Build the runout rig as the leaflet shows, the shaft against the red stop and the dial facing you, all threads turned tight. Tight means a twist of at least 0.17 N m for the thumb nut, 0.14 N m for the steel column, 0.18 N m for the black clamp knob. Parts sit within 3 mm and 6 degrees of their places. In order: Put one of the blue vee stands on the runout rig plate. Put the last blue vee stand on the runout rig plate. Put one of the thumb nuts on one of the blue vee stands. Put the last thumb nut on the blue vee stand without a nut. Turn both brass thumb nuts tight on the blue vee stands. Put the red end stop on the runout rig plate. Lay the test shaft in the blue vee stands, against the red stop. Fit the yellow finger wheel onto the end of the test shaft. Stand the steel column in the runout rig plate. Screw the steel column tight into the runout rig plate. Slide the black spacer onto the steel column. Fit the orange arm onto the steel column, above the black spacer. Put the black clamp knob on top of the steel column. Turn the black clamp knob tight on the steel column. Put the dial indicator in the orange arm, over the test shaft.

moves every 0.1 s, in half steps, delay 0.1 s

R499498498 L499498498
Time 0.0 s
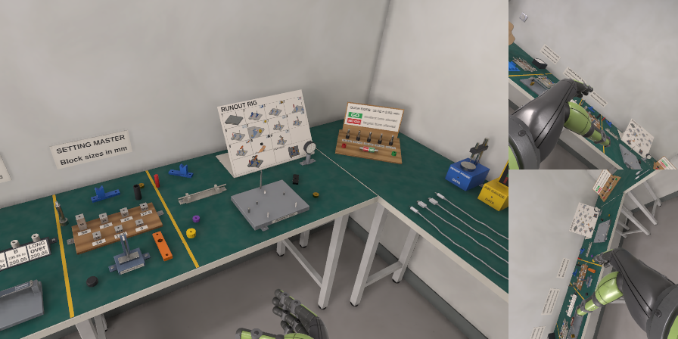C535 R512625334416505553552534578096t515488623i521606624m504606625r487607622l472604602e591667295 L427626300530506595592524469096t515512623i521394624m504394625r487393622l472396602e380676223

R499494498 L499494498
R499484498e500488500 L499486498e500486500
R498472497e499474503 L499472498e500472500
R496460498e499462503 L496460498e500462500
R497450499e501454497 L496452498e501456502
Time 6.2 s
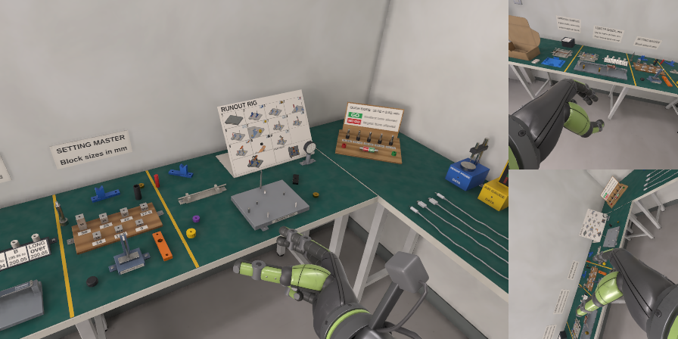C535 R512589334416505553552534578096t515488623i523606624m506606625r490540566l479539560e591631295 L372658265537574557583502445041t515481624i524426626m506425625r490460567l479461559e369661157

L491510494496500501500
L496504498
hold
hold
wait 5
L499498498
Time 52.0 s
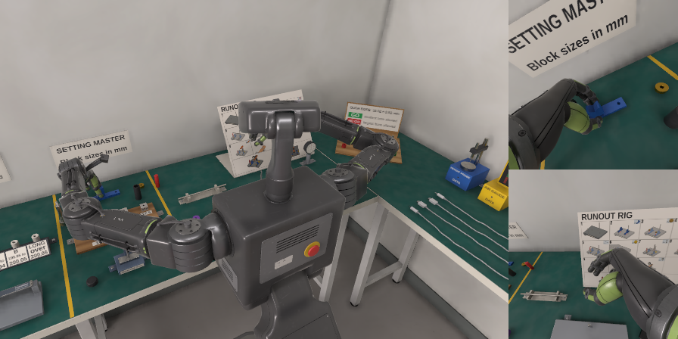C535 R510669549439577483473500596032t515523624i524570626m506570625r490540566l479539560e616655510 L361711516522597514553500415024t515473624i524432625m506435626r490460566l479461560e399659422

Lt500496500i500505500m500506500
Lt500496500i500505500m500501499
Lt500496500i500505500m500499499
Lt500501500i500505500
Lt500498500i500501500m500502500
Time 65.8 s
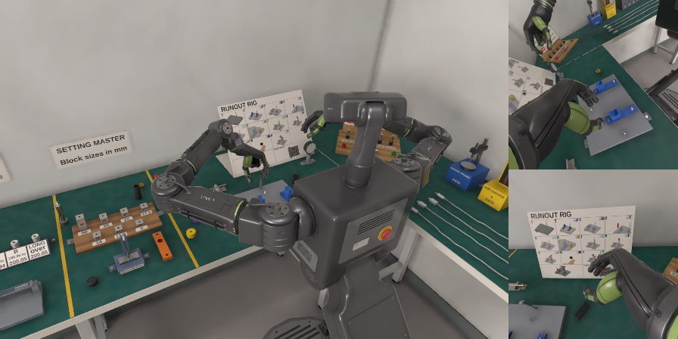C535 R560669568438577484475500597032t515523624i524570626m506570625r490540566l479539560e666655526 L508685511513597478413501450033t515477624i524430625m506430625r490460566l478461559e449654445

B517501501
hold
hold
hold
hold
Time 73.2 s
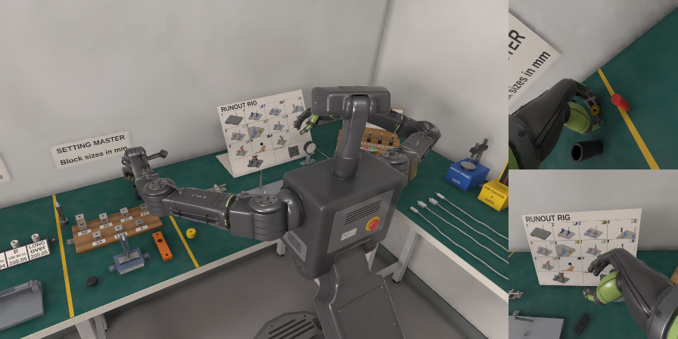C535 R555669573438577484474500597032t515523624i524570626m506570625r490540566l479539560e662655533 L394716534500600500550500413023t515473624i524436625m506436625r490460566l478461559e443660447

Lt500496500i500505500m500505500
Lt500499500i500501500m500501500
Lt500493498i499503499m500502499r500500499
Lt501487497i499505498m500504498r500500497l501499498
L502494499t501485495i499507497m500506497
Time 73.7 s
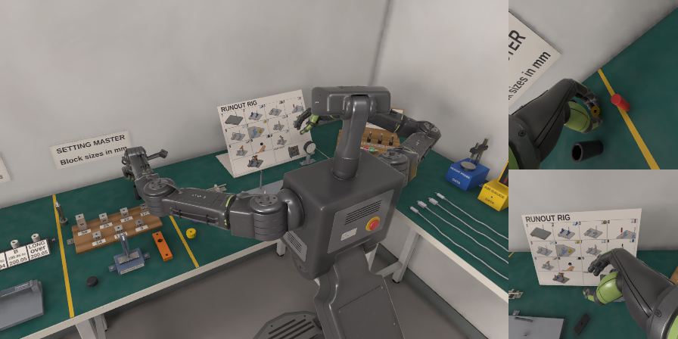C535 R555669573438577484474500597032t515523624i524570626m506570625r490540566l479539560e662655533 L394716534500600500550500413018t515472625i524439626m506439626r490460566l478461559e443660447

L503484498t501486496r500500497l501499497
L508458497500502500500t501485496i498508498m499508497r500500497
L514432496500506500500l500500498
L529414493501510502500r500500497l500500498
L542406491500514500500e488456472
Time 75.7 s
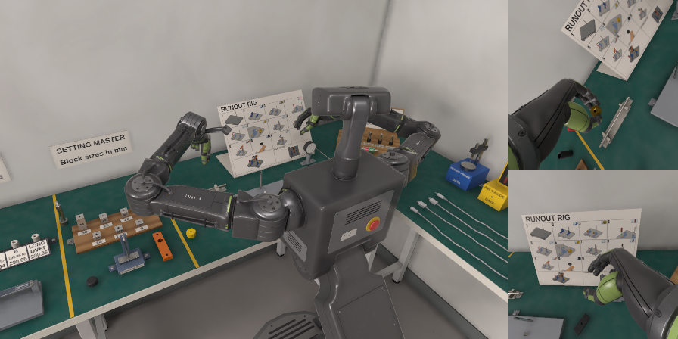C535 R555669573438577484474500597032t515523624i524570626m506570625r490540566l479539560e662655534 L465677524499600501500501400016t515470624i523439626m505440625r490458556l478458551e438644430

L602504483499518498500
L599514482500518500500
L595524485500518500500
L582530486501516497500e508506533
L564532488501512497500e509504528
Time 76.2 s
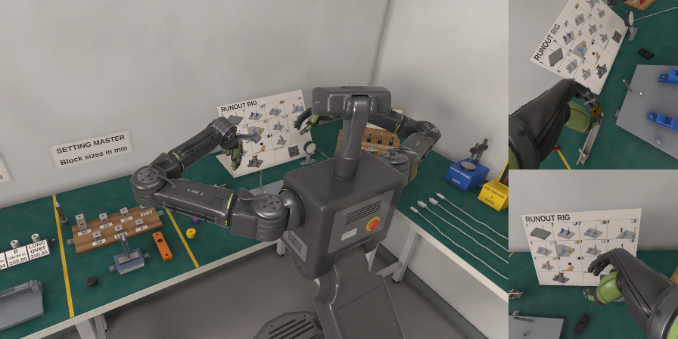C535 R556669573438577484474500597032t515523624i524570626m506570625r490540566l479539560e662655534 L493680520499600500483500402016t515470624i523439626m505440625r490458556l478458551e440644438

L547526491500508500500t500486496i499509497r500499500e506506523
L531516492500506500500
L517506496502504499500
L507504496
L502500496
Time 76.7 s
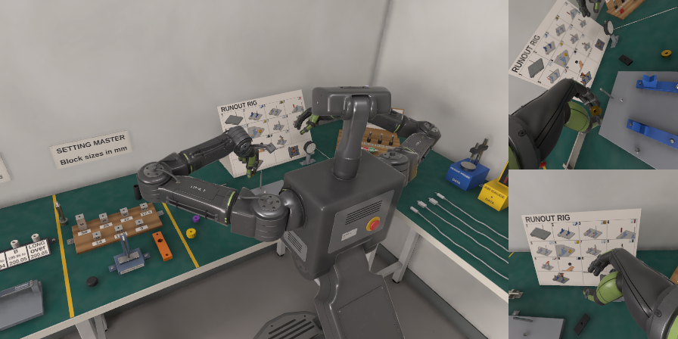C535 R556669573438577484474500597032t515523624i524570626m506570625r490540566l479539560e662655534 L504687519500600500475500403016t515470624i524440626m505440625r490457556l478458551e441645444

hold
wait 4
L498498497
hold
hold
L499498498
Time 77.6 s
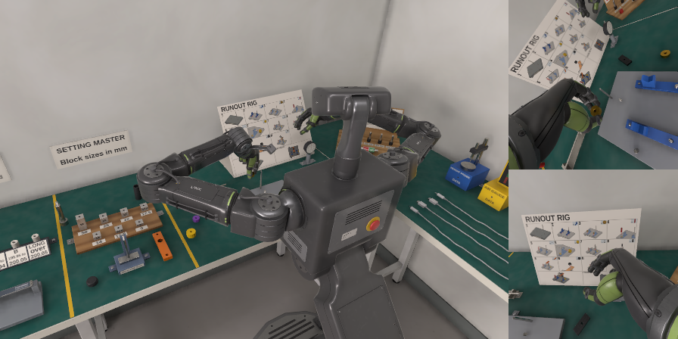C535 R556669573438577484474500597032t515523624i524570626m506570625r490540566l479539560e662655534 L505687518500600501475501403016t515470624i524440626m505440625r490457556l478458551e441645444

hold
B499500500
B491500500
B477501500
R503494491 L503494491 B462501500
B451501499
B447501499
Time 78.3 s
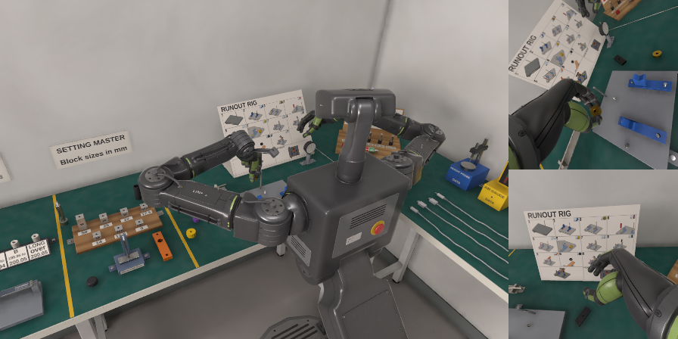C535 R558670569439577483474501597032t515523624i524570626m506570625r490540566l479539560e666655525 L507688514501600500475500403016t515470624i524440626m505440625r490457556l478458551e445645436

B451501499
B461500500
B475500500
hold
hold
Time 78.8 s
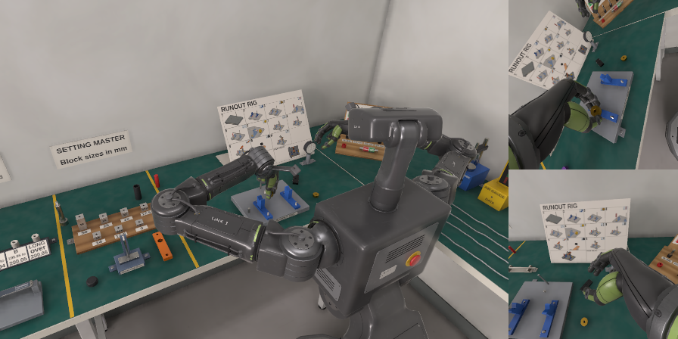C535 R572668543438577484475499597032t515523624i524570626m506570625r490540566l479539560e677655505 L521686488500600501475501403016t515470624i524440626m505440625r490457556l478458551e457645415

hold
hold
hold
hold
hold
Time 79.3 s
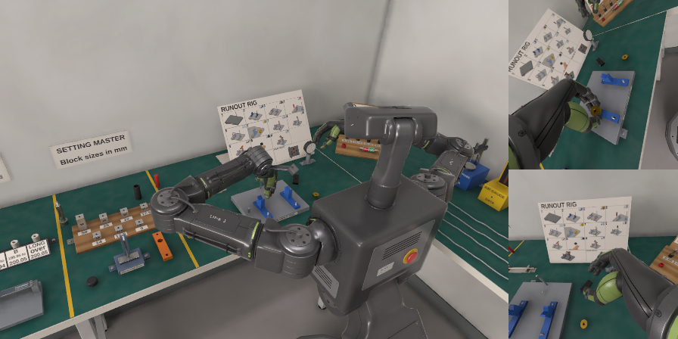C535 R571669545438577484475500597032t515523624i524570626m506570625r490540566l479539560e677655505 L520687490500600500475501403016t515470624i524440626m505440625r490457556l478458551e457645416

hold
hold
hold
L502534496
L502566496t502486496m501507497
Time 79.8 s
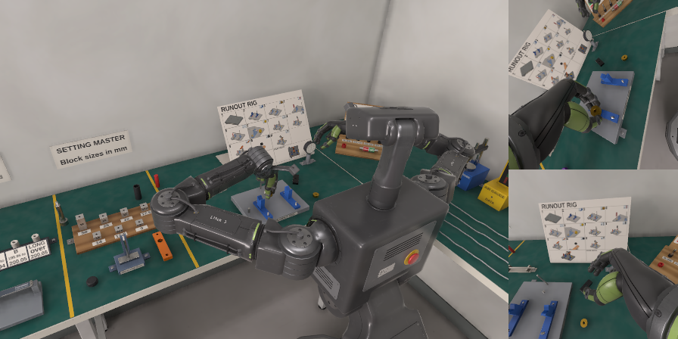C535 R571669545438577484475500597032t515523624i524570626m506570625r490540566l479539560e677655505 L520687490500600501475501403016t515470624i524440626m505440625r490457556l478458551e457645416

L501562497
L501540497
L501528497
L501524497
L501514497
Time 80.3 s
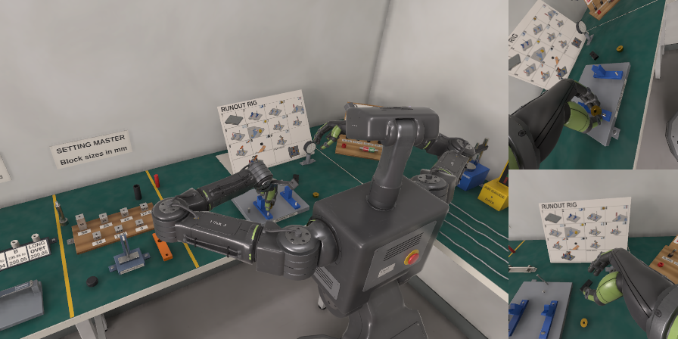C535 R571669545438577484475500597032t515523624i524570626m506570625r490540566l479539560e677655505 L521701490500600500475500403016t515471624i524440626m507440625r490457556l478458551e457653416

hold
hold
L499502498
L496506498498502501500
L498512497
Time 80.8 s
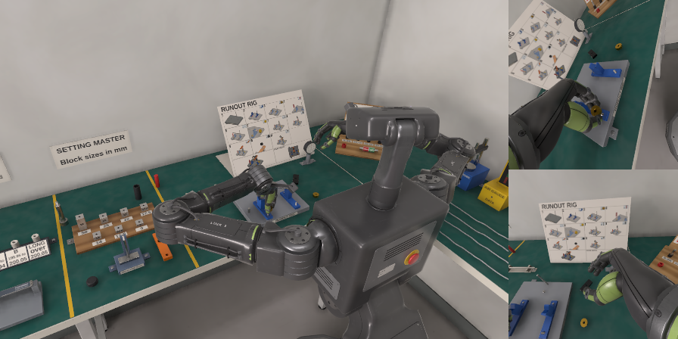C535 R572669545438577484475500597032t515523624i524570626m506570625r490540566l479539560e677655505 L521704490500600500475500403016t515471624i524440626m507440625r490457556l478458551e457655416

L501516497
L499512498
L497506499
L499502498
L501500494
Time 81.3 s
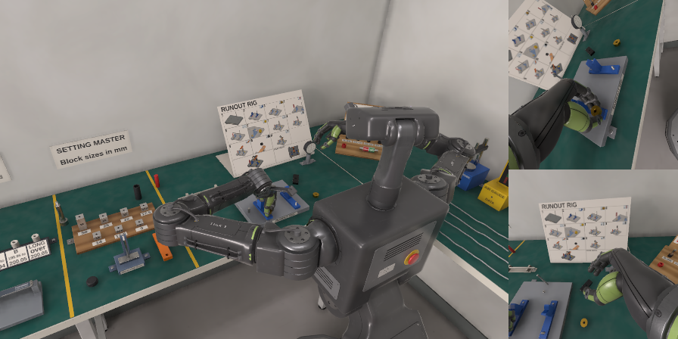C535 R571669545438577484475500597032t515523624i524570626m506570625r490540566l479539560e677655505 L520707490499600500474499403016t515471624i524440626m507440625r490457556l478458551e457656416

L502500496
L503500498
L502500499
L500500500
L502500499
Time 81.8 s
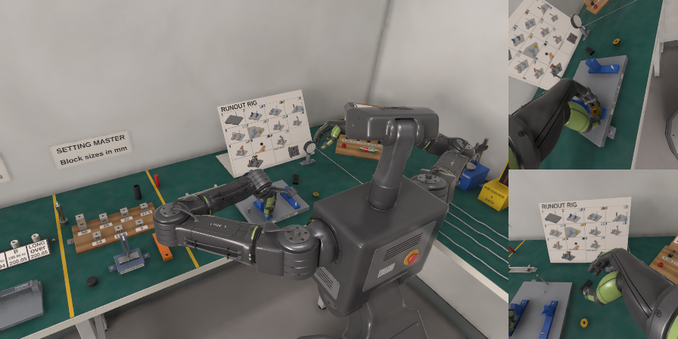C535 R571669545438577484475500597032t515523624i524570626m506570625r490540566l479539560e677655505 L520708490499600500474500403016t515471624i524440625m507440625r490457556l478458551e457657416

L501502497t503485495
hold
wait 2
L501492497
L501482497
L501482497
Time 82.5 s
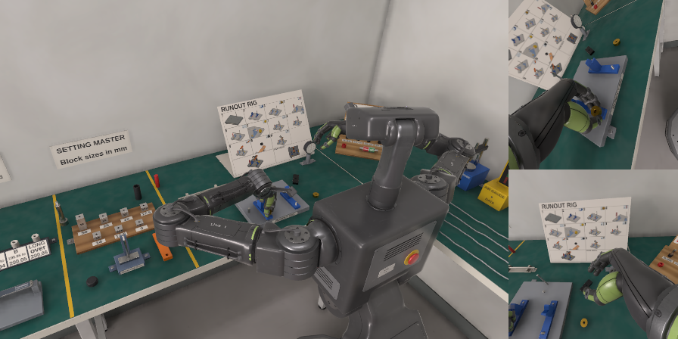C535 R571669545438577484475500597032t515523624i524570626m506570625r490540566l479539560e677655505 L520708490500600499474499403016t515471624i524440626m507440625r490457556l478458551e457657416

Le501488502
hold
L501496497
hold
hold
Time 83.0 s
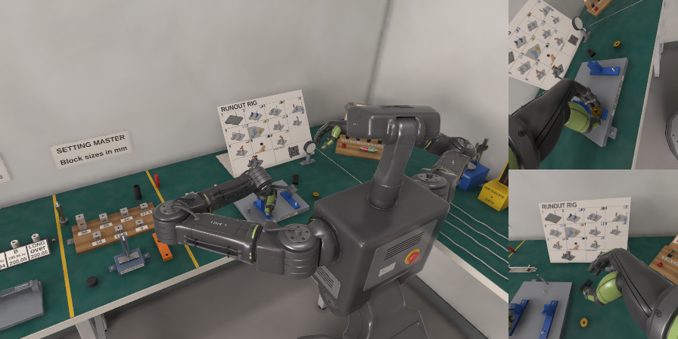C535 R572669545438577484475500597032t515523624i524570626m506570625r490540566l479539560e678654505 L521706490499600500474500403016t516471624i524440626m507440625r490457556l478458551e457655416

hold
hold
L499492498497500499500
L497486499
L497488499497500499500
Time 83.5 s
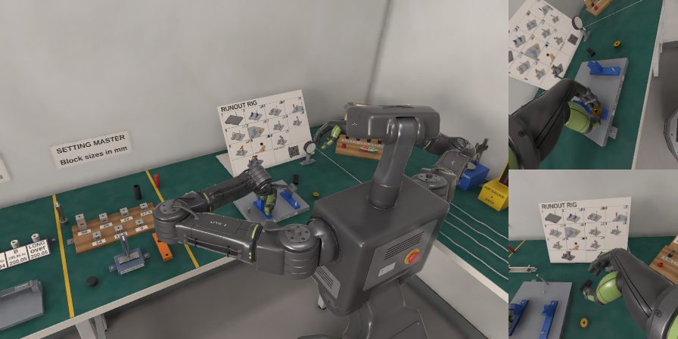C535 R571669545438577484475500597032t515523624i524570626m506570625r490540566l479539560e677654505 L520705490500600498474499403016t516471624i524440626m507440625r490457556l478458551e457655416

hold
L499498498
hold
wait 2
L501500497497500499500
L501502497
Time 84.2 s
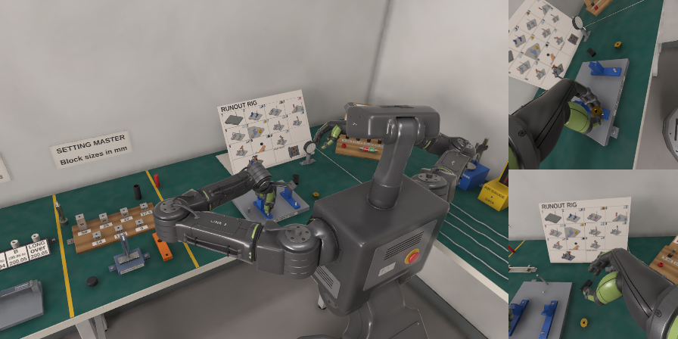C535 R572669545438577484475500597032t515523624i524570626m506570625r490540566l479539560e677654505 L520704490500600497474497403016t516471624i524440626m507440625r490457556l478458551e457654416

L499502498t501485496m499507497
L498502497
L498502494
L502500496
L504500499
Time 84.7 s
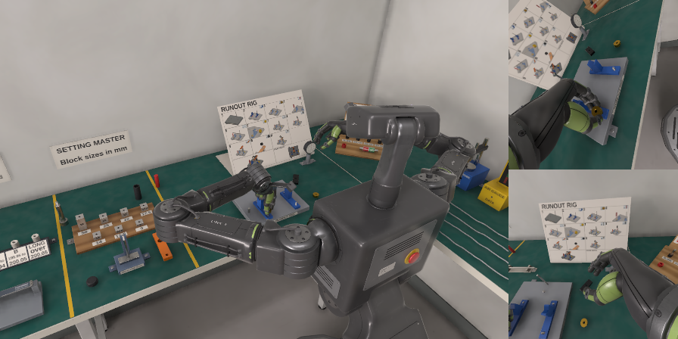C535 R572669545438577484475500597032t515523624i524570626m506570625r490540566l479539560e677654505 L520705490500600496474496404016t516471624i524440626m506440625r490457556l478458551e457654416

L500500500
L497500499
L496500498
L499502496
hold
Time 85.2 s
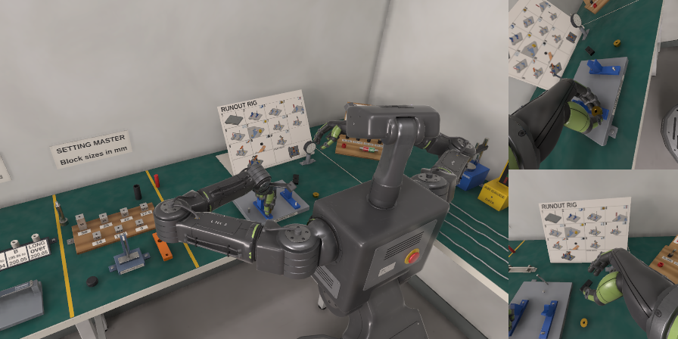C535 R572669545438577484475500597032t515523624i524570626m506570625r490540566l479539560e677654505 L520706490500600496474496404016t516471624i524440626m506440625r490457556l478458551e457654417

hold
Lt500485496
hold
hold
L501500497502500499500
L501502497504500499500
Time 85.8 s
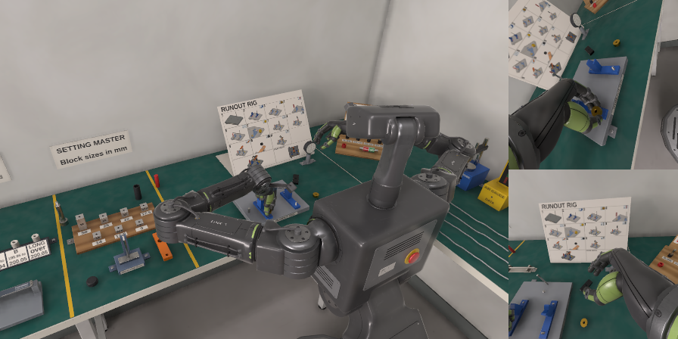C535 R572669545438577484475500597032t515523624i524570626m506570625r490540566l479539560e677654505 L520706490500600496474496404016t516471624i524440626m506440625r490457556l478458551e457655417

L499504496506500501500
L499504496506504501500
L501502497503532501500e496488491
Re497506502 L501498497500560500500
L499498498502572499500
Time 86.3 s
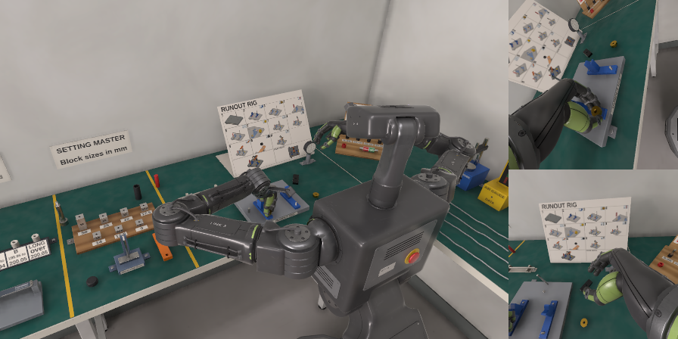C535 R572669545438577484475500597032t515523624i524570626m506570625r490540566l479539560e678654505 L520707490500600500464499407016t516471624i524440626m506440625r490457556l478458551e457655415

L499498498502574499500
L499498498500576500500
L499498498500584500500
L499498498502592499500
L499498498502594499500
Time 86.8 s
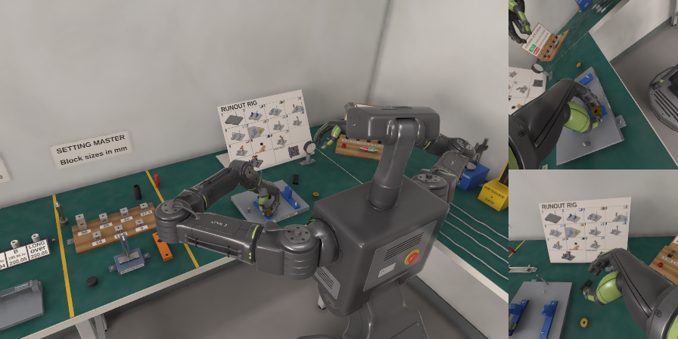C535 R572669545438577484475500597032t515523624i524570626m506570625r490540566l479539560e677655505 L520707490500600499411500454016t516471624i524440626m506440625r490457556l478458551e458656419

L499498498500596500500
L500498500501596502500t499486496
L498498501501594502500
L498496501500594500500e554492574
L498496501501596502500
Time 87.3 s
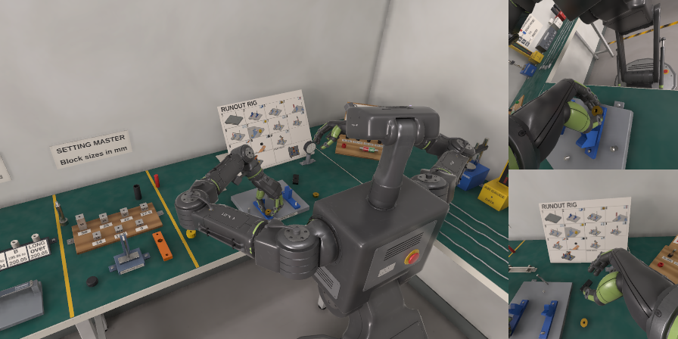C535 R571669545438577484475500597032t515523624i524570626m506570625r490540566l479539560e677655505 L521707490501600500405500532016t517470624i524439626m506440625r490457556l478458551e468661436

L500496500501596502500e556474563
L500496500499588503500t498487497i498511496e551452552
L500496500499556503500e535456534
hold
hold
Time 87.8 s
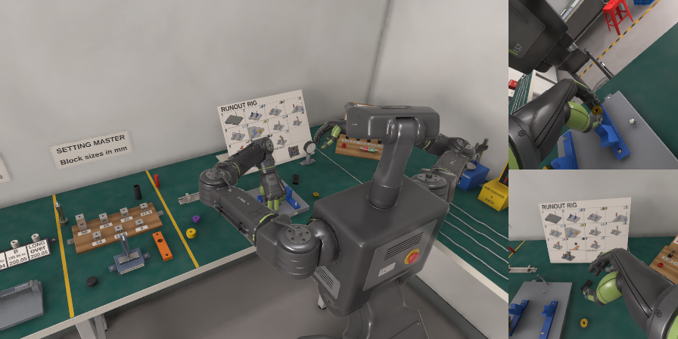C535 R572669545438577484475500597032t515523624i524570626m506570625r490540566l479539560e677655505 L521707490501600499462501593016t517469624i525439626m506439625r490457556l478458551e481652450

hold
R500508493504490495500t500494500i500506500m500506500
R504518488509480489500
R506528484513472484500
R506536479516464480500 Lt497488496
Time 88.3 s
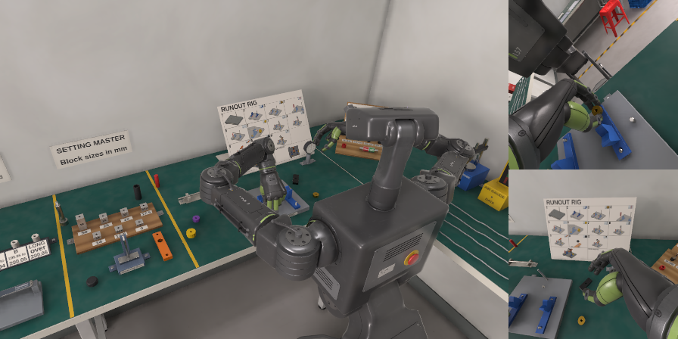C535 R572671543443580482467498594040t515519624i524575626m506575625r490540566l479539560e677656505 L521707490501600499463501593016t517469625i525439626m506439625r490457556l478458551e481652451

R504540478517460479500
R503540476520460480500
R505540475520460480500e495500503
R505540475520460480500e493500504
R506538477521462481500e495502503
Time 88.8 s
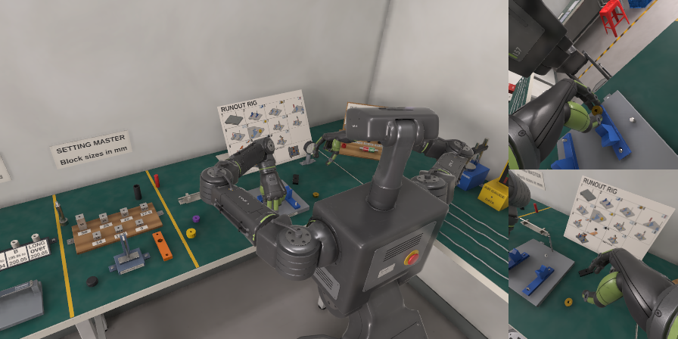C535 R574683538467592480435494576044t515517624i524576626m506576625r490540566l479539560e677657505 L521707490501600499463501593016t516470624i525439626m506439625r490457556l478458551e481652451

R507540474521462481500
R507540474521460481500
R507540474519462482500
R504534478519466485500
R504528481516470487500
